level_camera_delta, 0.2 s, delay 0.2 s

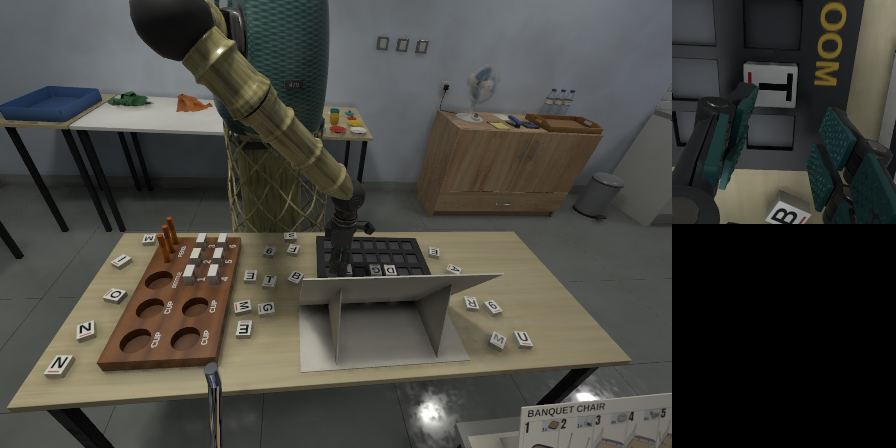R 67 636 675, 0 100 0, -17 0 -98, 49. Base. Camera 705, 5 59 80, 100 -9 0

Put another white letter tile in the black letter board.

R445492470501565500500 B500500500
